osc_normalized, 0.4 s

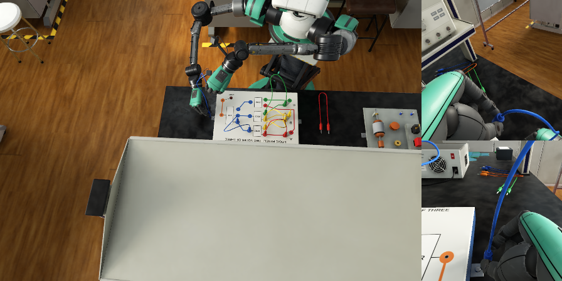R 613 -169 46, 3 63 -77, 97 16 18, 0, tips 15 38 124, 16 60 125, 6 44 67, -10 40 59, -21 40 54. L 629 -125 331, 3 -39 -92, -100 -3 -1, 1, tips 14 -34 125, 17 -55 126, 6 -45 63, -10 -43 56, -22 -42 51. Base. Camera 1143 346 1396, -28 -28 -92, -57 82 -8

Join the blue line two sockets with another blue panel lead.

[0.116, -0.023, 0.253, 0.045, 0.054, -0.015, 0.99, 0.000, 0.000, 0.000, 0.000, 0.000, 0.000, 0.000, 0.001, -0.020, 0.005, 0.006, -0.009, -0.003, 0.010, -0.018, 0.060, 0.093, -0.013, -0.192, -0.139, 0.487, 1.00, 0.000, 0.000, 0.000, 0.000, 0.000, 0.000, 0.000, 0.000, 0.000, 0.000, 0.000, 0.000, 0.000, 0.000, 0.000, 0.000, 0.000, 0.000]
